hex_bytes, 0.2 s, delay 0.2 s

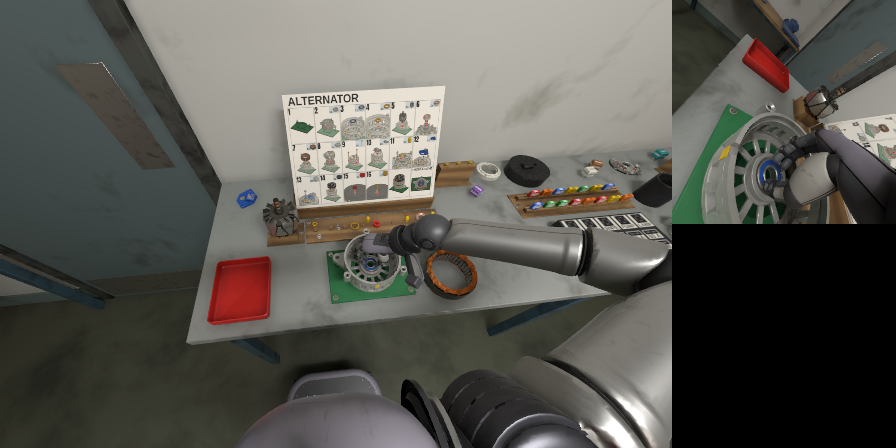R 86 553 280, 0 100 1, -92 0 40, 21, tips 12 23 104, 20 55 105, 5 57 105, -8 34 55. Base. Head -6 54. Camera 617, 0 81 58, 100 0 0

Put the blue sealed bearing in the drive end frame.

7FF7FC6F5800800800C0C800800800800800800800800800800800800800800800800800
